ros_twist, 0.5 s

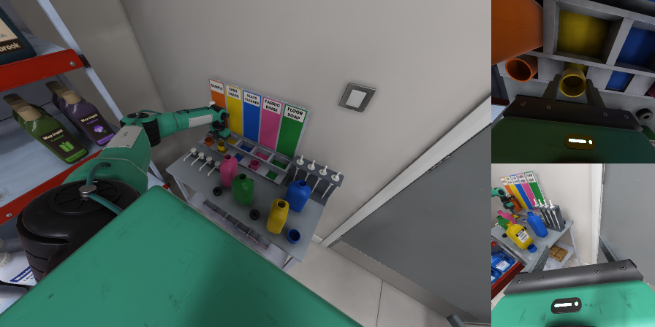R 367 -383 253, 79 54 -30, 56 -83 0, 100. L 648 552 56, 0 0 -100, -2 -100 0, 49. Base. Camera 118 42 738, 54 35 -76, 55 -84 0

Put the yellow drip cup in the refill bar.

right_twist: {linear: {x: 0.000, y: 0.000, z: 0.000}, angular: {x: 0.00, y: 0.00, z: 0.00}}
right_gripper: {position: 0.100}
left_twist: {linear: {x: 0.003, y: -0.008, z: -0.044}, angular: {x: 0.00, y: 0.00, z: 0.00}}
left_gripper: {position: 0.047}
cmd_vel: {linear: {x: 0.000, y: 0.000}, angular: {z: 0.000}}
